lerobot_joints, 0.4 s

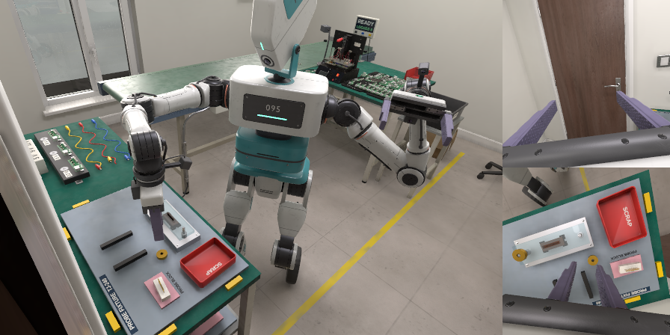R joints 93 31 -82 69 -91 100 -81, 571 -215 105, 0 0 -100, 87 49 0, 42. L joints 19 54 60 144 -96 90 22, 371 363 405, 98 -20 -7, -19 -98 2, 128. Torso joints 267. Base. Camera 1069 112 716, -80 -15 -58, -23 97 7
{"right_j1.pos": 93.3, "right_j2.pos": 30.7, "right_j3.pos": -81.8, "right_j4.pos": 68.8, "right_j5.pos": -91.0, "right_j6.pos": 100.2, "right_j7.pos": -81.1, "right_grip.pos": 33, "left_j1.pos": 18.6, "left_j2.pos": 54.4, "left_j3.pos": 59.8, "left_j4.pos": 143.8, "left_j5.pos": -96.3, "left_j6.pos": 89.8, "left_j7.pos": 21.6, "left_grip.pos": 100, "t1.pos": 267.1, "forward.pos": 0.0, "left.pos": 0.0, "turn_left.pos": 0.0}

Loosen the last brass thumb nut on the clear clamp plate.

{"right_j1.pos": 93.0, "right_j2.pos": 37.2, "right_j3.pos": -80.4, "right_j4.pos": 78.7, "right_j5.pos": -89.8, "right_j6.pos": 101.7, "right_j7.pos": -29.7, "right_grip.pos": 33, "left_j1.pos": 18.6, "left_j2.pos": 54.5, "left_j3.pos": 59.8, "left_j4.pos": 143.8, "left_j5.pos": -96.3, "left_j6.pos": 89.8, "left_j7.pos": 21.6, "left_grip.pos": 100, "t1.pos": 267.1, "forward.pos": 0.0, "left.pos": 0.0, "turn_left.pos": 0.0}
